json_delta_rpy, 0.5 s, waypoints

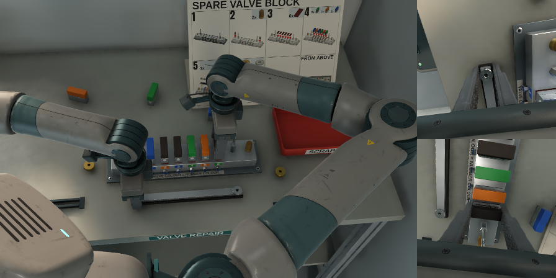R 516 -327 874, 0 0 -100, 100 -1 0, 53. L 413 -117 814, 0 0 -100, 100 -1 0, 26. Base. Camera -112 -177 1854, 55 -11 -83, -11 -99 5

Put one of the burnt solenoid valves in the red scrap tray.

{"right": {"position": {"x": 0.4, "y": 0.1, "z": 25.1}, "rotation": {"roll": 0.0, "pitch": -0.1, "yaw": 0.0}, "grip": 0.34}, "left": {"position": {"x": 0.0, "y": 0.1, "z": 0.3}, "rotation": {"roll": 0.1, "pitch": 0.0, "yaw": 0.0}, "grip": 0.12}, "base": {"forward": 0.1, "left": 0.1, "turn_left": 0.0}}
